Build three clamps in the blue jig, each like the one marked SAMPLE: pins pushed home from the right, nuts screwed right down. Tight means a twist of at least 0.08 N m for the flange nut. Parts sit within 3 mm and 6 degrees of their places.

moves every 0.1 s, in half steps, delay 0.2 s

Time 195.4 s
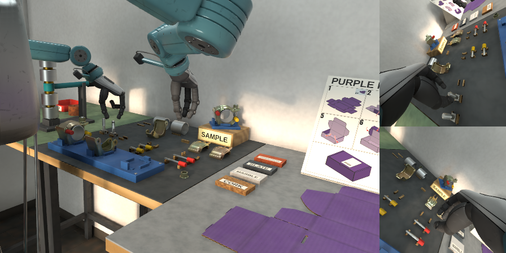C515 R499549464499600500558500581017t515531624i521563625m504563625e509492375 L438566520500600500402500479013t515473625i516434626m506456574e349505489

L500524500
L500512500
hold
L500500500
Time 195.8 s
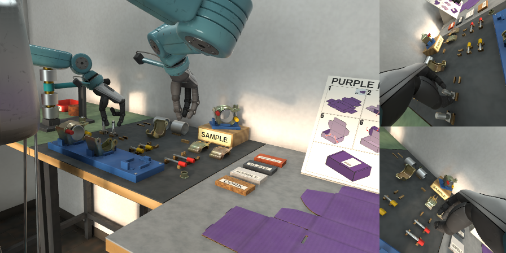C515 R499549464499600500558500581017t515531624i521563625m504563625e509492375 L438572520500600500402500482013t515473625i516433626m506456574e351507487

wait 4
L501498502
hold
L502500501
hold
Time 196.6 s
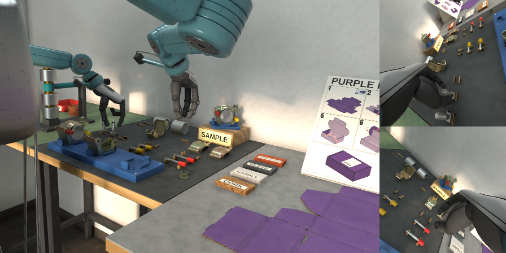C515 R499549464499600500558500581017t515531624i521563625m504563625e509492375 L438572520500600500402500482013t515473625i516433626m506456574e352507487

hold
Lt500496500i500504500
Lt500494500i500506500
Lt500494500i500506500
Lt500495500i500507500
Lt500495500i501507500
